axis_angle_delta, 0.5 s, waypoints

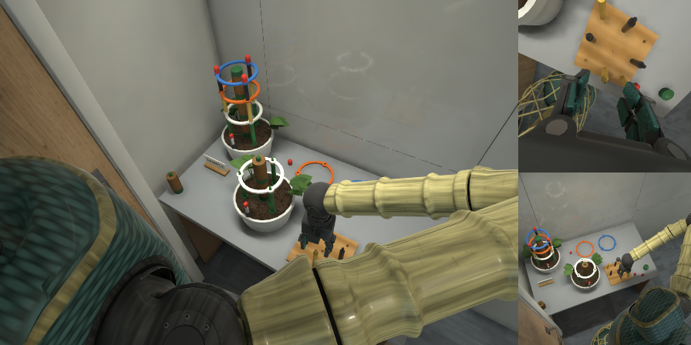R 474 -266 175, 0 0 -100, -4 -100 0, 58. Base. Camera 37 -346 1051, 56 30 -77, 37 -93 -10

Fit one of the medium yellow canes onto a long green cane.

position: 0.0 0.0 -1.4; rotation: -0.03 -0.35 -0.94 0.3; gripper: 5.9
base: 0.0 0.0 0.0
